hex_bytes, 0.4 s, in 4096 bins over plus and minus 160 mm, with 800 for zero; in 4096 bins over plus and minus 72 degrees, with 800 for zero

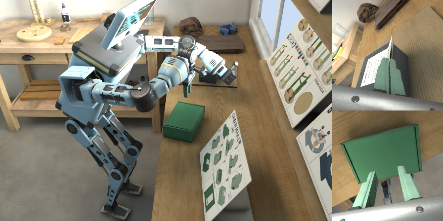R 71 900 1406, 0 100 1, -36 1 -93, 36. L 304 1033 1871, -8 28 96, 53 83 -20, 0. Base. Camera 1938, -2 58 81, 100 4 0

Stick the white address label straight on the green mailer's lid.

800800800800800800AC58527B47D1800800800FFF800800800
